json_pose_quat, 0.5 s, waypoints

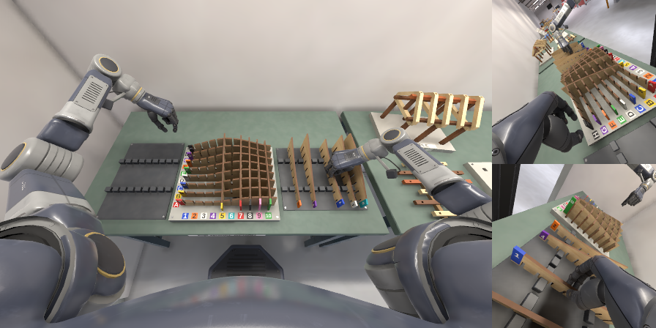R 449 -374 47, 5 0 -100, 0 100 0, 1, tips 15 39 124, 24 55 125, 6 55 125, -10 40 62, -21 40 55. L 558 297 201, -6 0 -100, 0 100 0, 10, tips 15 -29 124, 15 -65 125, 7 -43 74, -10 -40 66, -21 -40 59. Base. Head 0 57. Camera 104 0 664, 54 0 -84, 0 -100 0
{"right": {"position": [0.449, -0.374, 0.047], "rotation": [0.023, 0.001, 1.000, 0.001], "gripper": 0.001, "thumb": [0.015, 0.039, 0.124], "index": [0.024, 0.055, 0.125], "middle": [0.006, 0.055, 0.125], "ring": [-0.010, 0.040, 0.062], "little": [-0.021, 0.040, 0.055]}, "left": {"position": [0.558, 0.297, 0.201], "rotation": [0.028, 0.001, -1.000, -0.002], "gripper": 0.010, "thumb": [0.015, -0.029, 0.124], "index": [0.015, -0.065, 0.125], "middle": [0.007, -0.043, 0.074], "ring": [-0.010, -0.040, 0.066], "little": [-0.021, -0.040, 0.059]}, "base": [0.000, 0.000, 0.000], "head": [0.001, 1.000]}

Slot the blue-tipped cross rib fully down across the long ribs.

{"right": {"position": [0.449, -0.373, 0.064], "rotation": [0.022, 0.002, 1.000, 0.003], "gripper": 0.000, "thumb": [0.017, 0.058, 0.117], "index": [0.022, 0.046, 0.122], "middle": [0.005, 0.045, 0.120], "ring": [-0.010, 0.041, 0.058], "little": [-0.021, 0.040, 0.053]}, "left": {"gripper": 0.009, "ring": [-0.010, -0.040, 0.065]}, "base": [-0.001, 0.001, 0.001]}
